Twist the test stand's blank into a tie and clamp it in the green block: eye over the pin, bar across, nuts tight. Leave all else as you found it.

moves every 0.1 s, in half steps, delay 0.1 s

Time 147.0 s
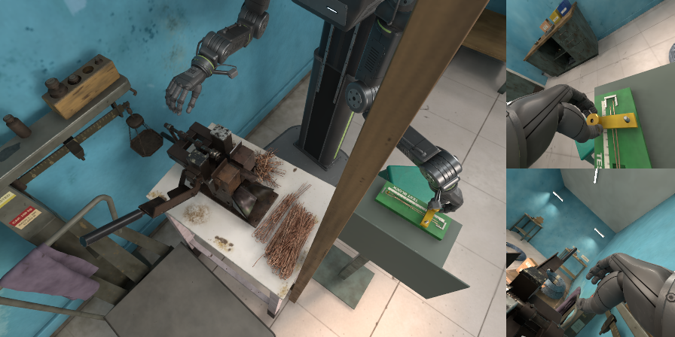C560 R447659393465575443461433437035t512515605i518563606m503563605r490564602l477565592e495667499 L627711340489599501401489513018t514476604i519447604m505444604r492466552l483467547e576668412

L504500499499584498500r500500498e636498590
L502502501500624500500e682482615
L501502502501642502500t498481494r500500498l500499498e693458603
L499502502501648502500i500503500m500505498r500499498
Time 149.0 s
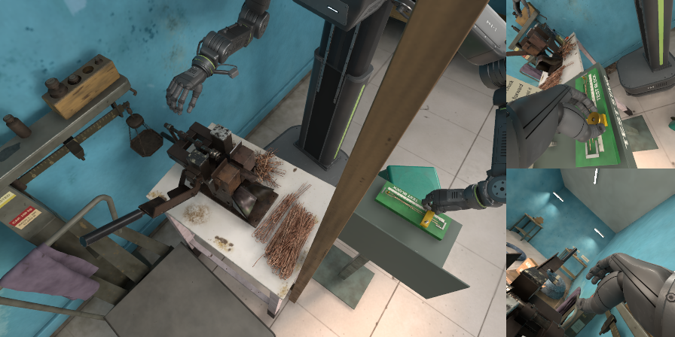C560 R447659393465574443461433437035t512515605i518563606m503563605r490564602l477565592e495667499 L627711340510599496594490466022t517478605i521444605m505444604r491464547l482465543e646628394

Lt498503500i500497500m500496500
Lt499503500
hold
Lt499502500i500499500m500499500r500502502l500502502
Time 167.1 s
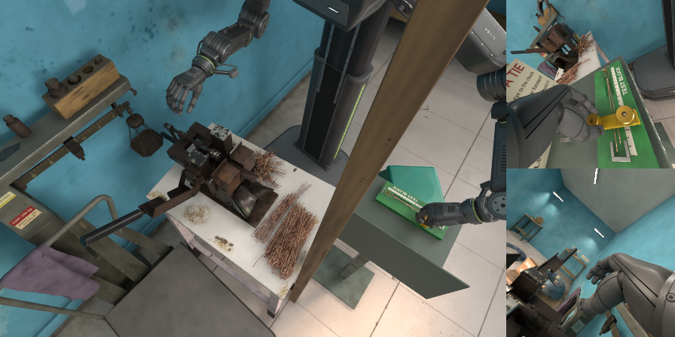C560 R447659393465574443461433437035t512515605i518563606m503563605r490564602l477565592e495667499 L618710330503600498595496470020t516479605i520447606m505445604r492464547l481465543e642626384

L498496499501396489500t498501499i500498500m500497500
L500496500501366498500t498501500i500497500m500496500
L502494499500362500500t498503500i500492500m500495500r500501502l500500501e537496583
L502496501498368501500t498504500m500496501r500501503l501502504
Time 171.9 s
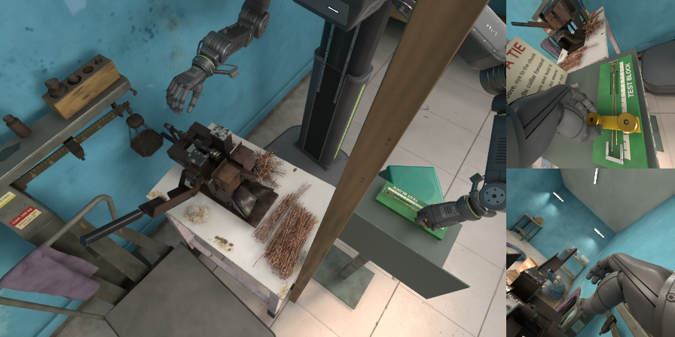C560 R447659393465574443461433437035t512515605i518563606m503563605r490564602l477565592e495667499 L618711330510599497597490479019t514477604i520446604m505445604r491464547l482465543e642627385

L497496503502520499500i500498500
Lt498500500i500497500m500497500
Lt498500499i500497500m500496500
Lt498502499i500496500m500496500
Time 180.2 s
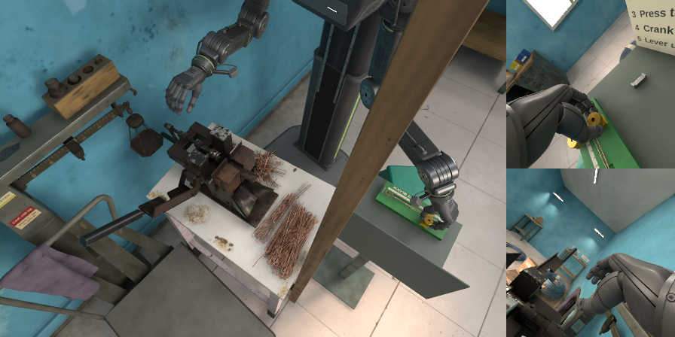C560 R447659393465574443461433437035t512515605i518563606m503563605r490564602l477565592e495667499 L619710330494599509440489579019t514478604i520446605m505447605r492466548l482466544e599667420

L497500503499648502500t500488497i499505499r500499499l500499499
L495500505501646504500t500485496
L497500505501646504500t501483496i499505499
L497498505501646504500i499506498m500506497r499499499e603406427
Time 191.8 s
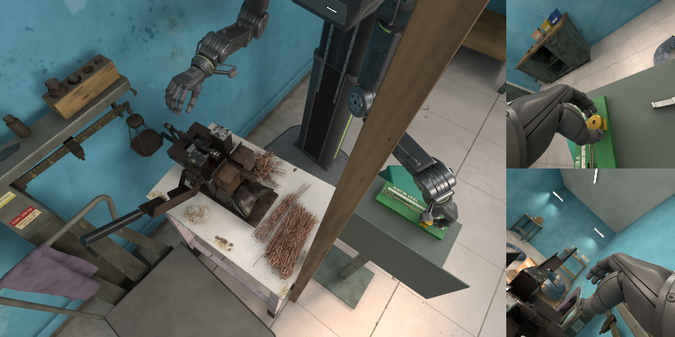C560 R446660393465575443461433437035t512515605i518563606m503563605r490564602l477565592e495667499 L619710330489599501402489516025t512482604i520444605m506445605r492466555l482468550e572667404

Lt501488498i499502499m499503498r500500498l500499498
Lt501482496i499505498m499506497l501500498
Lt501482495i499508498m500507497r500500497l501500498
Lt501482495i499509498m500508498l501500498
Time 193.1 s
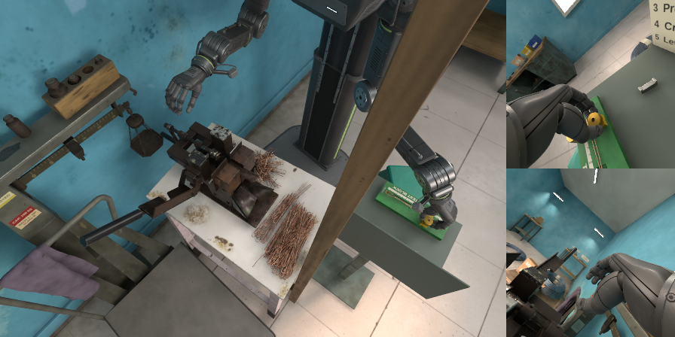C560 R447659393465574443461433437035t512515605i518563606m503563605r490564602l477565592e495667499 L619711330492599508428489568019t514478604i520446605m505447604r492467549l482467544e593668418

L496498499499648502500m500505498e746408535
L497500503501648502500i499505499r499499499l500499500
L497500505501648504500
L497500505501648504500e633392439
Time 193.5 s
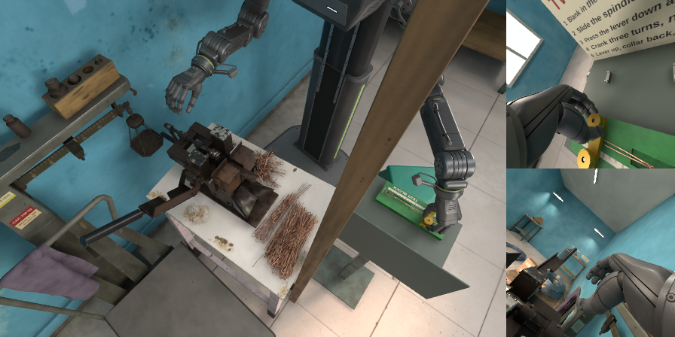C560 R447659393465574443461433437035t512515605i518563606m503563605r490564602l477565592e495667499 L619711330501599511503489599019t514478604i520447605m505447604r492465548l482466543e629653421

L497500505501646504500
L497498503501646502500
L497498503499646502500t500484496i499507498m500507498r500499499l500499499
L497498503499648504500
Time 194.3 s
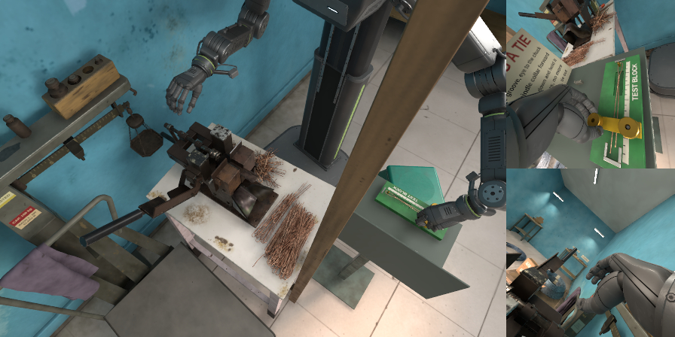C560 R447659393465574443461433437035t512515605i518563606m503563605r490564602l477565592e495667499 L618711330510599499599490486019t513479605i520447604m505448604r491464547l482464542e641631388

L501496502500498500500t500500499i500498500m500498500
L500496500500432500500t499501500i500498500m500498500
L501496502500384500500t499502500i500498500m500497500e537492569
L504496499500362500500t500503500i500496500m500496500
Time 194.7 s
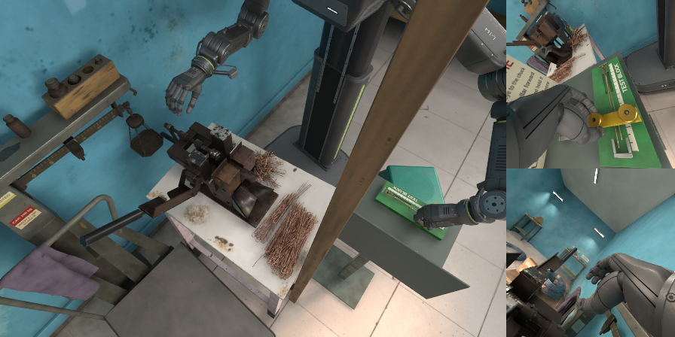C560 R447659393465575443461433437035t512515605i518563606m503563605r490564602l477565592e494667499 L618711330510599499599490489024t513481604i520444605m505445604r491464547l482464542e644628390

L502496501500354500500t500504500i500495500m500494500r500501504l500501501e537488583
L500496500498354501500t500502501m500495501r500501503l500501503e518522597
L500496500498354501500i500497501r500502506l501502505e491562612
L501494498496352501500r500501504l500501503
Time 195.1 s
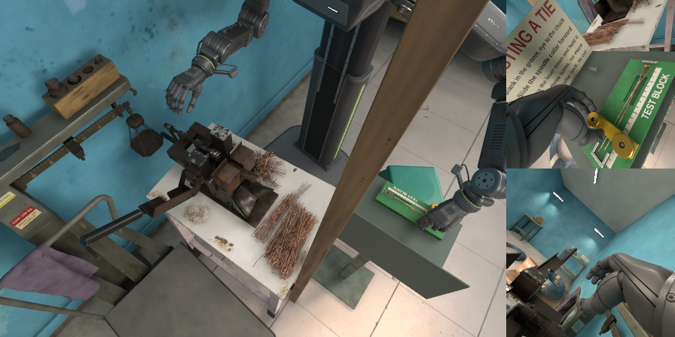C560 R447659393465574443461433437035t512515605i518563606m503563605r490564602l477565592e495667499 L619711330509599509575488565032t513484605i520439605m505439605r491465550l481465544e648630405

L503494497496352501500r500500503e427616605
L503496497496350499500r500500502l500500501e404620582
L504498499498350499500r500500502
L504500501499350496500
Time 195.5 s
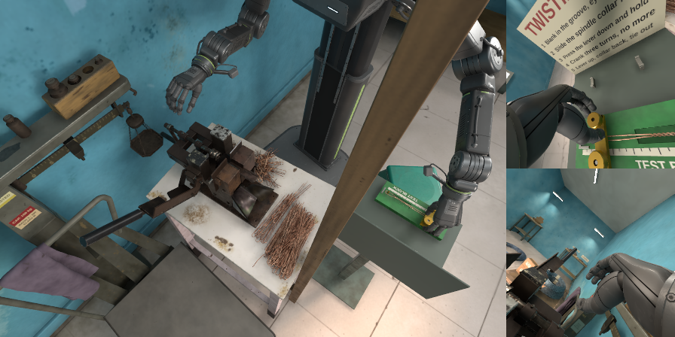C560 R447659393465574443461433437035t512515605i518563606m503563605r490564602l477565592e495667499 L619711330499599512503488599033t513484605i520438606m505438605r492466554l482466547e635648419

L502500501499360496500r500500501l500500501
L501500504499376496500l500500501
L502496499497388497500t500496500i500503500m500502500l501501502e353568469
L504496501498398499500t500493500i500506500m500505500e284566450
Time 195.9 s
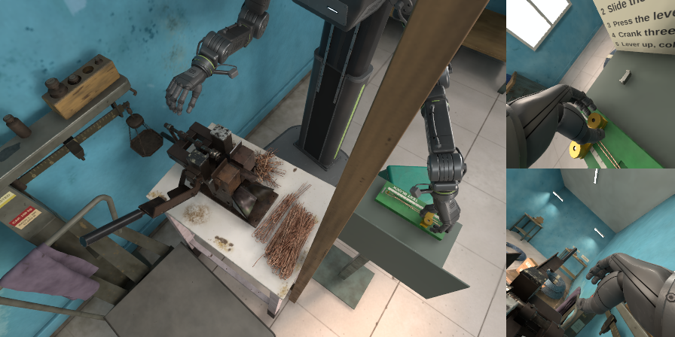C560 R447659393465575443461433437035t512515605i518563606m503563605r490564602l477565592e495667499 L619711330492599508432489573033t513483605i520438606m505438605r492466555l482467548e613662419

L501498504502404499500t500493500i500506500e246548427
L494502510504408499500t501496499i500506500m500505500e260514409
L490504511506424498500t502491498i500502499m500501499e326488416
L494504510506450498500t502486497i499503499m500502499r500500499l500500499e400482442
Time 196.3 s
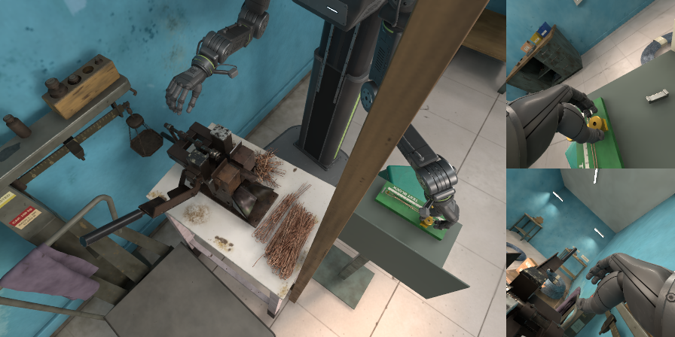C560 R447659393465575443461433437035t512515605i518563606m503563605r490564602l477565592e495667499 L619710329489599501404489527025t512482605i520445606m505444605r492466555l482467550e576668406

L499502504504500499500t502482495i499506498m500505498r500500497l500500498e489498497
L501500504502560499500t502480494i499508497m500508497e559512550
L502500501499608498500l501500498
L501500502500636500500t502481494i499508498r500500498l501499498
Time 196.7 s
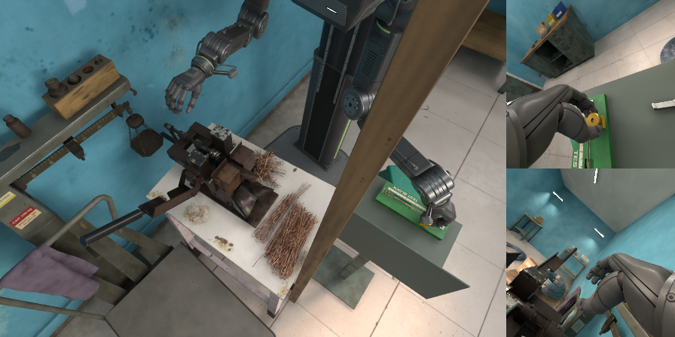C560 R447659393465575443461433437035t512515605i518563606m503563605r490564602l477565592e495667500 L619711330489599504406489531019t513477604i520447605m505445604r492466553l482467548e579668410

L500500500498646501500r500500498e639494579
L499498498498648501500t500481494r500500498l500500498e690466567
L499498498498648501500r500500498l500500498e742424545
L498500501499648502500e741394512
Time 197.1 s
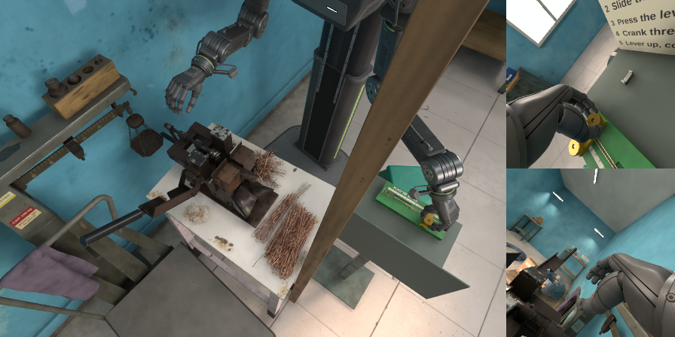C560 R447659393465574443461433437035t512515605i518563606m503563605r490564602l477565592e495667499 L619711330496599510458490590019t514478605i520447605m505446604r492466551l482467545e608664422

L499502504501648504500t500481494i499505498m500503499r500500498l500499498
L499502504501646504500t499483495r500499498e649390447
L499500502501646502500t499484495i499505498m500503499e601410427
L499500502501646502500i498506498m500504499l500499499
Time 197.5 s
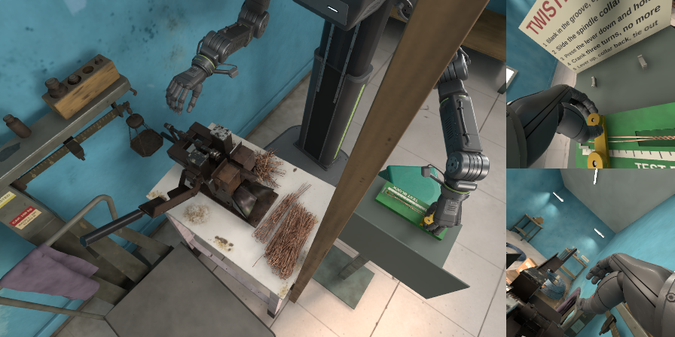C560 R447659393465574443461433437035t512515605i518563606m503563605r490564602l477565592e495667499 L618711330505599510540489591019t513477604i520446605m505445604r492466548l482466543e636647416

L499500502499648502500t499483495i498508498m500505498r500499499
L499500502499648504500t500482494m500506498
L498498501499648504500t500481494e506448382
L496498501499648504500r499499499e505424366
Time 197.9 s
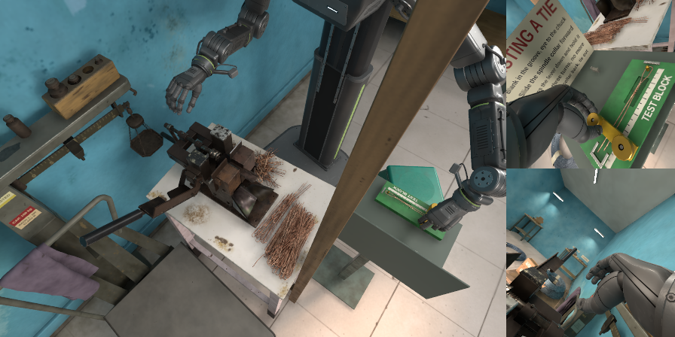C560 R447659393465574443461433437035t512515605i518563606m503563605r490564602l477565592e495667499 L618711330510599504594489531019t513477604i520446605m505445604r492465547l482465543e641638400

L498498501501624502500t500490498i500504499m500503499r500499500e502418377
L500498500500580500500t500499500i500499500m500499500r500501500
L500498500500538500500t499500500i500498500m500498500r500501500e496466455
Lt499501500i500498500m500498500
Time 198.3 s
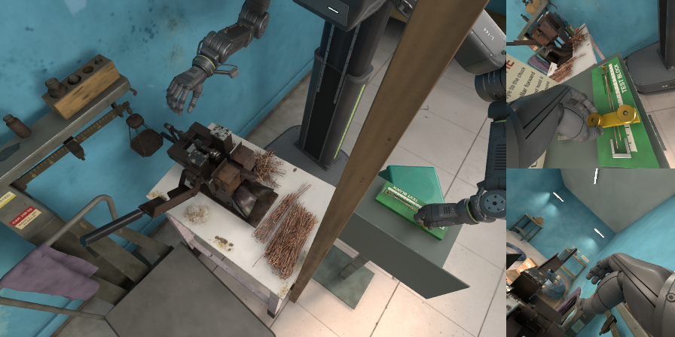C560 R447659393465574443461433437035t512515605i518563606m503563605r490564602l477565592e494667499 L618711330510599497594490469021t514479605i520445605m505445604r492465547l482465543e641628384

Lt499501499i500498500m500497500
Lt499502499i500497500m500497500
Lt499504500i500495500m500496501r500500502l500502502
Lm500496501r500501505l500502505
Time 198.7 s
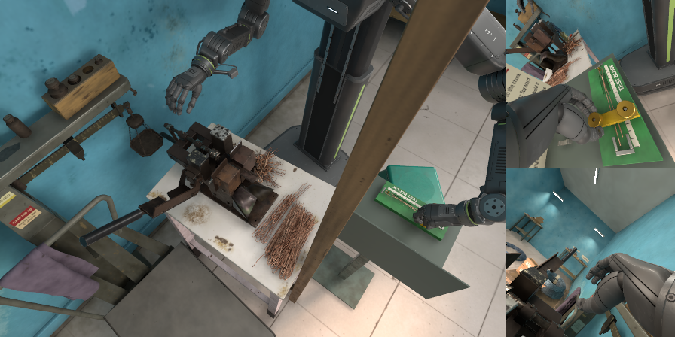C560 R447659393465574443461433437035t512515605i518563606m503563605r490564602l477565592e494667499 L618711330509600497593490466026t513481604i520442605m505442604r492465547l482465543e641627383

L501498502500492500500i500497500r500501504l500501503
L501498502500454500500l500500502
L501498502500408500500i500499500r500500502l500500501
L501496502500374500500
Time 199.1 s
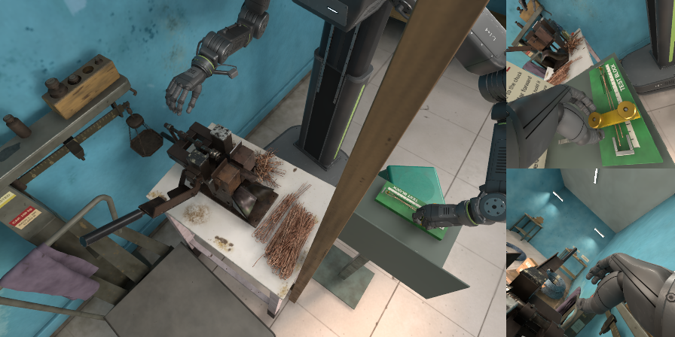C560 R447659393465575443461433437035t512515605i518563606m503563605r490564602l477565592e494667499 L618711330510599498597490478033t513484605i520439605m505439605r492466551l482467546e643627387

L502494501500358500500l501500501e542484580
L502494501500354500500r500500502l501500501e533494584
L502496501500354500500l500500501e512526598
L500496500498354501500r500500502l500500501e489560606
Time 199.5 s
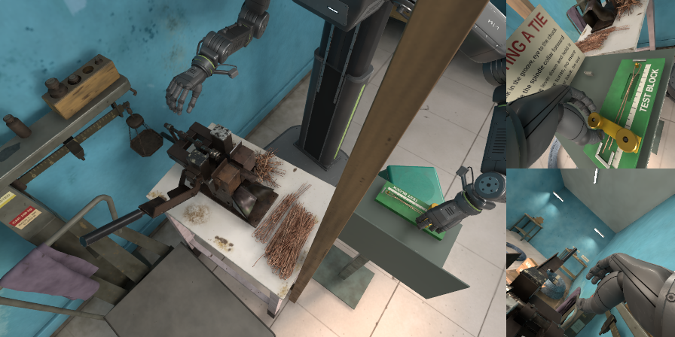C560 R447659393465574443461433437035t512515605i518563606m503563605r490564602l477565592e495667499 L619711330509599507584488554033t513484605i520438605m505438605r492466554l482467548e648627401

L501496498496354501500l500500501
L501496498496354499500l500500501
L503496497496352499500l500500501
L504498499497350497500l500500501
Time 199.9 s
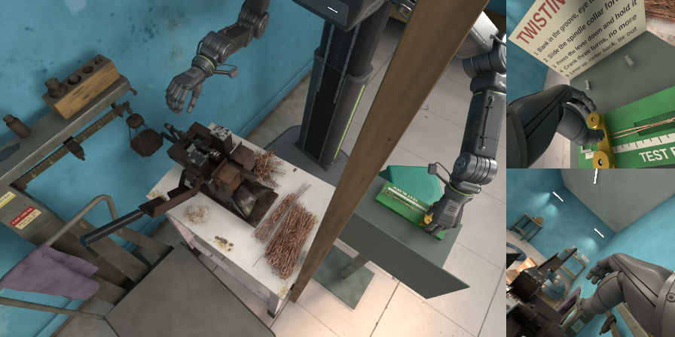C560 R447659393465574443461433437035t512515605i518563606m503563605r490564602l477565592e495667499 L619711330501599512517488598033t513484605i520438605m505438605r492466555l482467549e639643417

L502500501499354496500
L501500504499374496500
L499500504499396498500
L501500504499414498500
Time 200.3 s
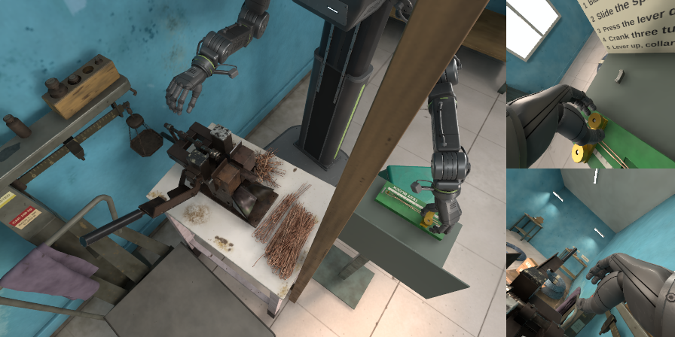C560 R447659393465574443461433437035t512515605i518563606m503563605r490564602l477565592e495667499 L619711330493599509449489585033t513484605i520438605m505438605r492466555l482467550e623657420

L504496499499418498500t500496500i500503500m500503500e346558467
L504496499499412498500t500494500i500504500m500504500e265558441
L497500505502404499500t500497500i500504500m500504500e230534413
L491506513506412498500t502497499i500504500m500504500e273500404
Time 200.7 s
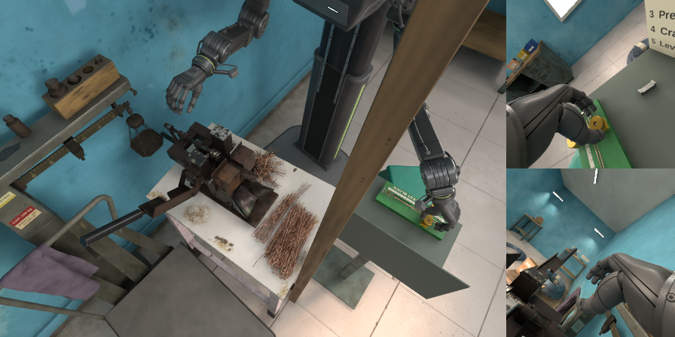C560 R447659393465574443461433437035t512515605i518563606m503563605r490564602l477565592e495667499 L620710329489599502411490545032t511486605i520441605m505441605r492466555l482467550e588668412

L489508511506438498500i500504500m500504500e360484428
L494506508504484499500t501496499i499500500m500499500e457494478
L501502504501548498500t501491499i499501500m500501500r500500499e544510540
L501498502502600499500t501485497i499504499m500505498r500500497l501500498e596516578
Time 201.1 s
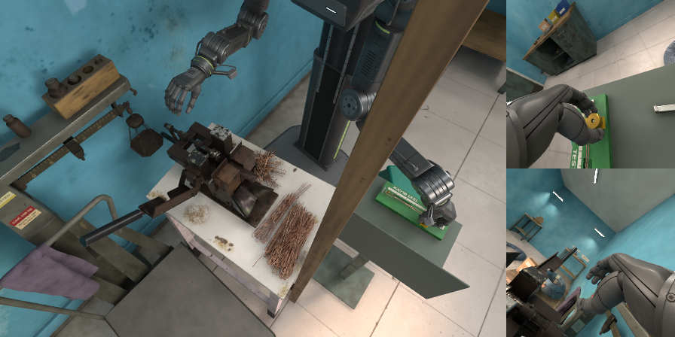C560 R447659393465575443461433437035t512515605i518563606m503563605r490564602l477565592e495667499 L619711330489599501402489516025t513481604i520444605m505443605r492466555l482467550e574667406

L498498501500632500500t502481495i499508498m500508497
L498498501500644500500
L499496498498648501500t499482495i499508498m500508498r500500498l501500498e674472569
L499496498498648501500r500500498e731432550
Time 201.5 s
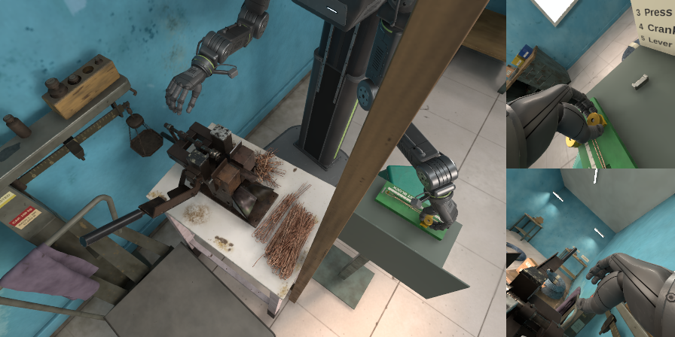C560 R447659393465574443461433437035t512515605i518563606m503563605r490564602l477565592e495667499 L619711330493599509437489577019t515477604i519446605m505446604r492466553l482467548e595668419

L498498501499648502500r500500498l500500498e743398519
L499500504501648504500i500505498m500505497r500500498l500500498
L499500504501648504500t498483495m500504498r500500498
L499498504501646504500t497485496i500504499r500500498l500500498e612404432
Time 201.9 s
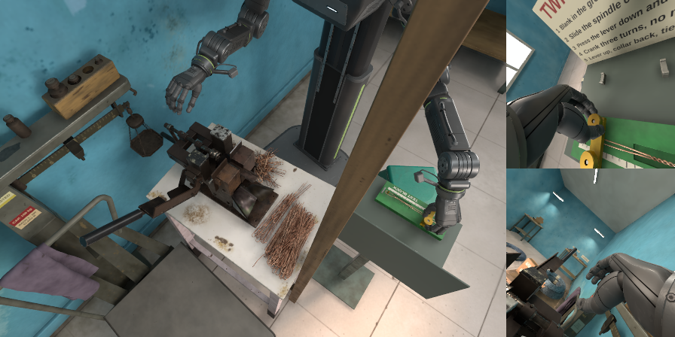C560 R447659393465574443461433437035t512515605i518563606m503563605r490564602l477565592e495667499 L618711330502599511516489598019t516478604i520446605m505446604r492466550l482467545e631651419

L499498502499646502500i499506499r500499498
L499498502499646502500t498484495i499507498m499507497l500499499
L501498502499648502500
L498498501499648504500e504454385
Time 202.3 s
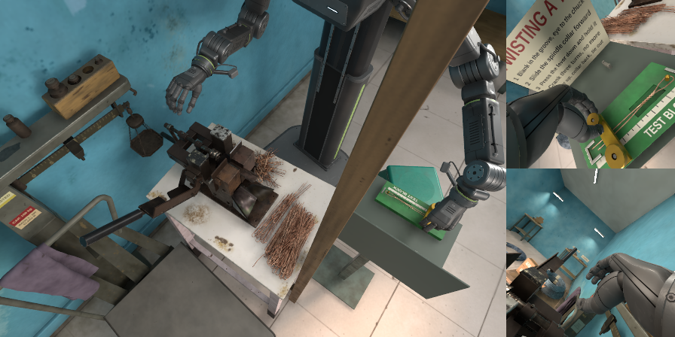C560 R447659393465574443461433437035t512515605i518563606m503563605r490564602l477565592e495667499 L618711330510599507583488554019t515477604i520446605m505445604r492466548l482466544e640640405

L498498501499648504500t498485495i499506498r499499499l500499499e504430368
L500496500499632502500t499491498i499503499m500504499r500499500e503416371
L502496499499590502500t500498499i500500501m500500501r500501500l500501500
L502496499500546500500t500499500i500498500m500498500r500501500l500501501e496460447
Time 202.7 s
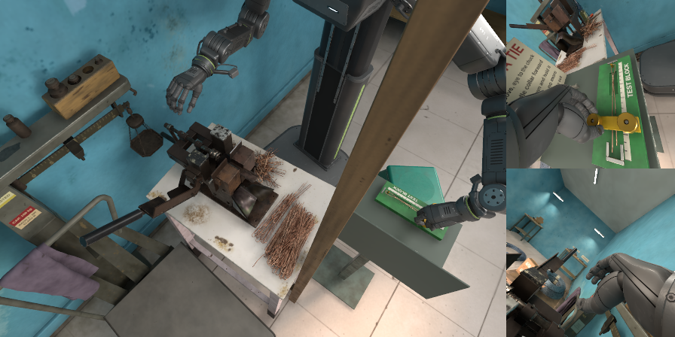C560 R447659393465574443461433437035t512515605i518563606m503563605r490564602l477565592e495667499 L618711330510599498597490478019t515478604i520446605m504446604r492465547l482465543e641629386

Lt499501500i500499500m500498500
Lt498502500i500498500m500497500
L500498500500502500500t498502500i500498500m500497500
Lt498504500i500494500m500495500r500500502l501500501
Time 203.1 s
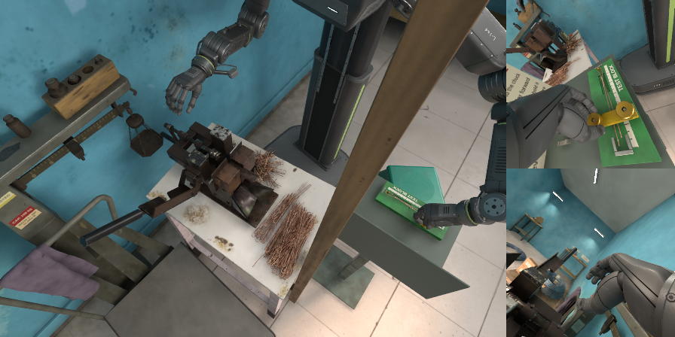C560 R447659393465574443461433437035t512515605i518563606m503563605r490564602l477565592e495667499 L618711330510599497593490466024t515480604i520444605m504443605r492466548l482466544e641627383

Lt498504500r500499504l500500501
Lt498503500m501497501r500500504l501501504
L499498502500492500500l500501504
L499498502500454500500t499500500r500500502l500500502
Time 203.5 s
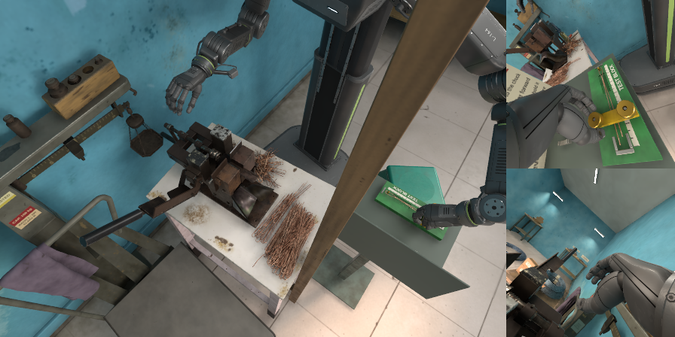C560 R447659393465574443461433437035t512515605i518563606m503563605r490564602l477565592e495667499 L618711330510599497593490466033t513484604i520438605m505439605r492466551l482467546e641627383

L501496502500408500500r500500502l500500501
L502496499500374500500l500500501e540496580
L504494501500358500500r500500502
L502496501498354501500l500500501e534496586
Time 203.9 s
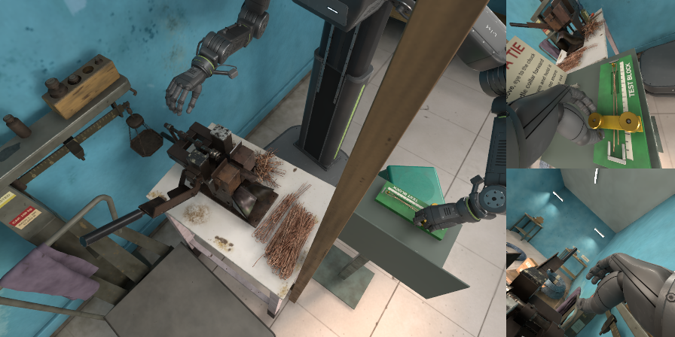C560 R447659393465574443461433437035t512515605i518563606m503563605r490564602l477565592e495667500 L618711330511599503598489515033t513484604i520438605m505438605r492466554l482467548e646627394

L501496502498354501500l501500501e512528600
L500496500498354501500r500500501l501500501e489560606
L499494498496354501500
L501496498496352499500
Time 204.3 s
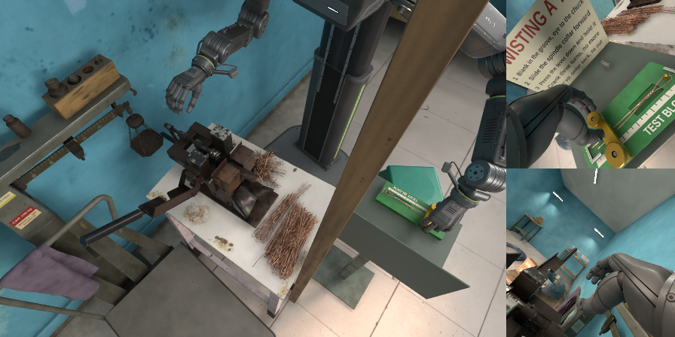C560 R447659393465574443461433437035t512515605i518563606m503563605r490564602l477565592e495667499 L619711330506599511555488582033t513484604i520438605m505438605r492466555l482467549e646634410

L503496497496352499500
L504498499497350497500
L504500501499354498500
L501500502499372498500
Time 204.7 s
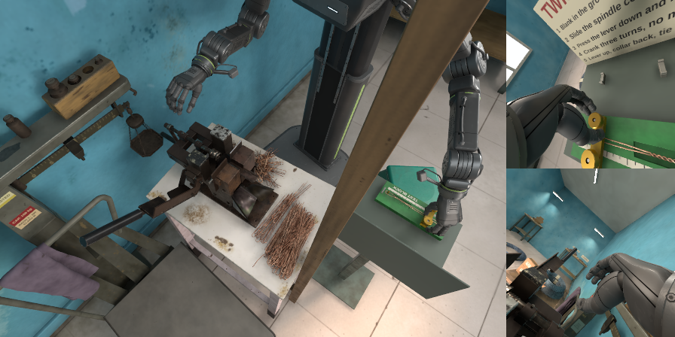C560 R447659393465574443461433437035t512515605i518563606m503563605r490564602l477565592e495667499 L619711330497599511486488598033t513484604i520438605m505438605r492466555l482467550e634649420

L499500504499396498500
L499500504501414496500
L504496499499420496500e348556466
L504496499499416498500e271556443
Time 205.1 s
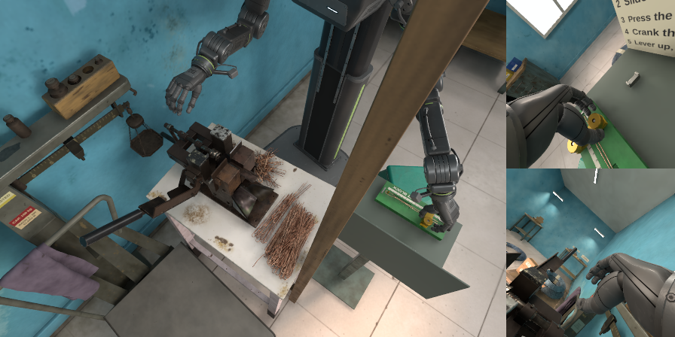C560 R447659393465574443461433437035t512515605i518563606m503563605r490564602l477565592e495667499 L619711330491599507425489565033t513484604i520438605m505438605r492466555l482467550e610663417

L497500505502408499500e238536419
L491506513504412499500t500498500i500503500m500504500e279502408
L489508511505440497500t501498500i500504500m500505500e366488434
L492504508i500504500m500505500e442490470
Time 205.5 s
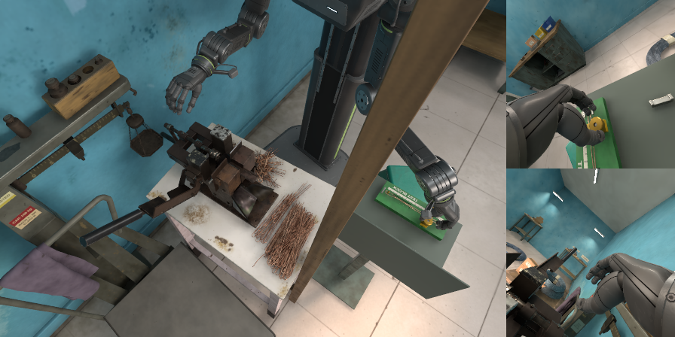C560 R446659393465575443461433437035t512515605i518563606m503563605r490564602l477565592e495667499 L619710329489599501403489521032t512485605i520440605m505440605r492466555l482467550e574667405

L498502507503492495500i500504500m500505500
L501498504i500504500m500505500
Li500504500m500506500
Li500504500m500503500
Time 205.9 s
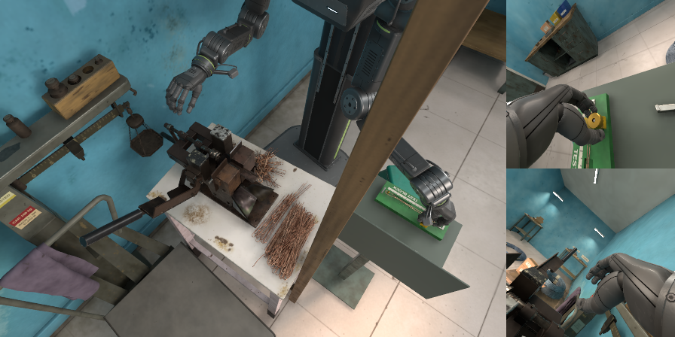C560 R447659393465574443461433437035t512515605i518563606m503563605r490564602l477565592e495667499 L619711330491600502401491514026t513484605i520445605m505446606r492466555l482467550e573667404

Li500504500m500500499
Lt500497500i499500500m500503499
L499498502500504500500t501488498i499504499m500507497r500500499
L500498500498540501500t502478494i498509497m499512495r500500497l500500498e543510538
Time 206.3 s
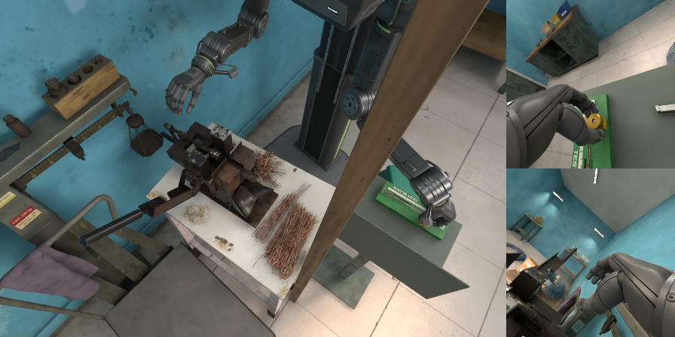C560 R447659393465574443461433437035t512515605i518563606m503563605r490564602l477565592e495667499 L619711330491600502401491514024t513483605i520446605m505446606r492466555l482467550e573667404

L498500501498586501500t503471489i498514494m499516492
L500498500499626502500t502473490i498514495e616510591
L498498501501642502500t502473490i498514495m499517493r500500498l501500498
L499498502500612500500r500500498
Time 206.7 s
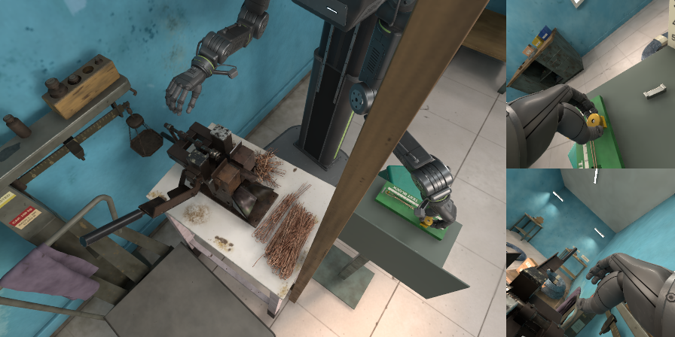C560 R447659393465574443461433437035t512515605i518563606m503563605r490564602l477565592e495667499 L619711330493600506419491558018t514479604i520448605m506448605r492466553l482467548e588668416

L499498502498566501500r500500498l501500498
hold
Lt498473489r500500498l500500498
hold
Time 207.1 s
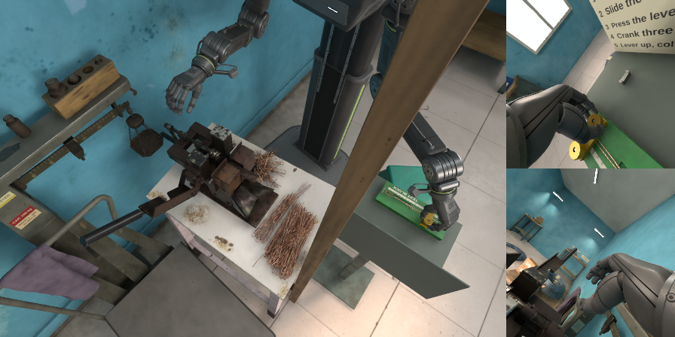C560 R447659393465574443461433437035t512515605i518563606m503563605r490564602l477565592e495667499 L619711330496600508447491585017t516479604i520448605m503449606r492466550l483467546e596667420

hold
L502496501500548500500t496480493i499510496m501513494r500499498l500499499e585478516
L500498500500598500500t495482494i499510497m502512494e672442522
L499498502500636500500t496478493m501513494
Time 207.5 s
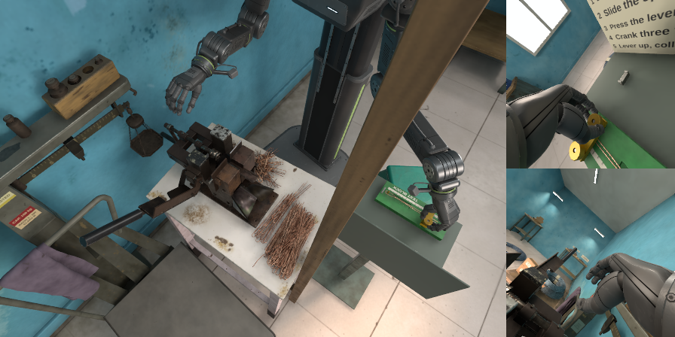C560 R447659393465575443461433437035t512515605i518563606m503563605r490564602l477565592e495667499 L619711329497600508458491590018t515479604i520449605m503449606r492466548l482467544e607665422

L499498504501640502500t497474491i498510497m500514493r499499499l500499499
L502498506501602504500t499471489i498511496
L501498504501556502500i497512495m500515492
Lr500499499l500499500
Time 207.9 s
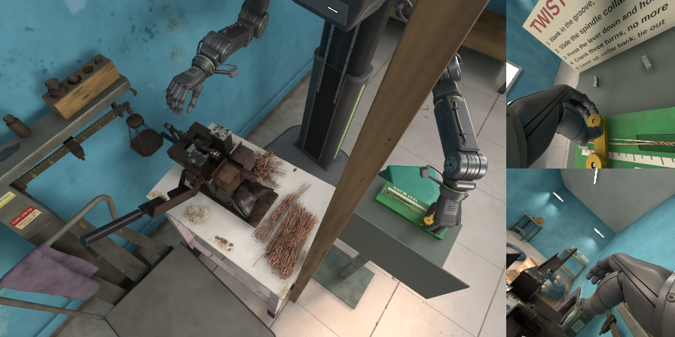C560 R447659393465574443461433437035t512515605i518563606m503563605r490564602l477565592e494667499 L619711330502600509527491596018t512479604i521448605m504449606r491465547l482465543e630652420

hold
hold
hold
L501498504501526502500
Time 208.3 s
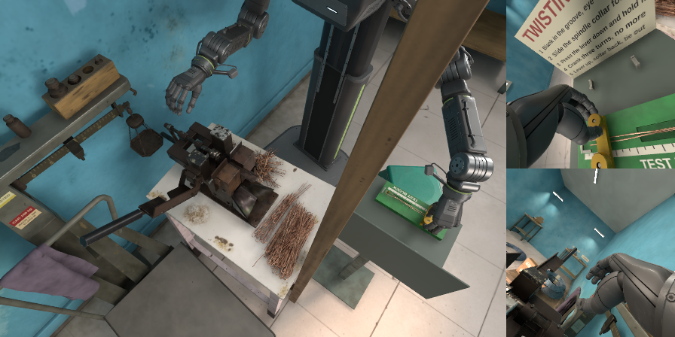C560 R447659393465574443461433437035t512515605i518563606m503563605r490564602l477565592e494667499 L618711329503600509531491595018t512479604i520448605m505449606r492464547l482465543e631651420

L501498502500550500500
L501498502500570500500
L501498502500576500500
L501498502500578500500
